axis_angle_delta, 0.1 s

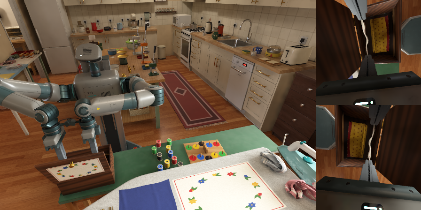R 594 -176 977, 18 0 -98, 98 -3 18, 2. L 597 -31 977, 18 0 -98, -98 2 -18, 2. Base. Camera 1238 125 1633, -82 21 -54, 27 96 -3

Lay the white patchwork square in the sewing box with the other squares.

right position: 0.8 0.0 -2.6; rotation: -0.03 -1.00 0.00 3.5; gripper: 0.1
left position: 0.9 -0.1 -2.7; rotation: -0.03 -1.00 0.00 3.5; gripper: 0.0
base: 0.0 0.0 0.0
